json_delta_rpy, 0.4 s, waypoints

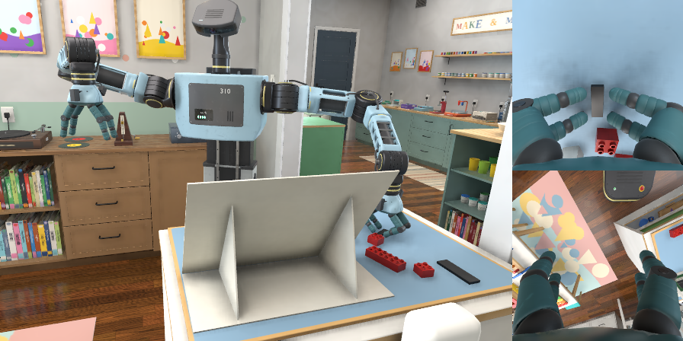R 426 -279 273, 0 0 -100, 0 100 0, 112, tips 19 -66 131, 19 66 131, -19 66 131, -19 -66 131. L 322 563 4, 0 0 -100, 58 81 0, 24, tips 19 20 109, 19 -20 109, -19 -20 109, -19 20 109. Base. Camera 1323 350 460, -95 -16 -27, -17 98 3

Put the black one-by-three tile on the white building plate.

{"right": {"position": {"x": -0.1, "y": -0.2, "z": 0.0}, "rotation": {"roll": 0.0, "pitch": -0.1, "yaw": 0.0}}, "left": {"position": {"x": -0.4, "y": 0.9, "z": 0.8}, "rotation": {"roll": -0.2, "pitch": 0.1, "yaw": -0.3}, "grip": 0.12, "thumb": {"thumb_x": 0.0, "thumb_y": -5.9, "thumb_z": 0.0}, "index": {"index_x": 0.0, "index_y": 6.6, "index_z": 0.0}, "middle": {"middle_x": 0.0, "middle_y": 6.6, "middle_z": 0.0}, "ring": {"ring_x": 0.0, "ring_y": -6.6, "ring_z": 0.0}}, "base": {"forward": 0.0, "left": -0.4, "turn_left": -0.1}}
